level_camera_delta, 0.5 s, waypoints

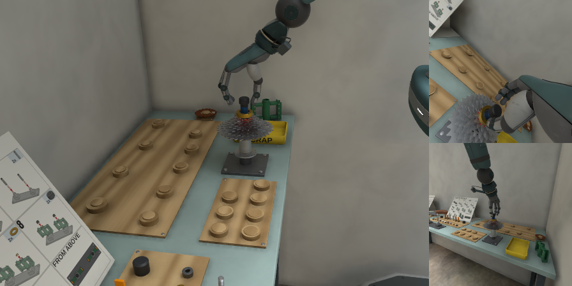R 47 355 966, -1 100 1, -97 -1 24, 40, tips 14 18 125, 24 73 125, 6 73 125. Base. Camera 533, -2 44 90, 100 5 0

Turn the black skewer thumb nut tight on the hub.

R504503496529461499473t502518497i499493499m500491497
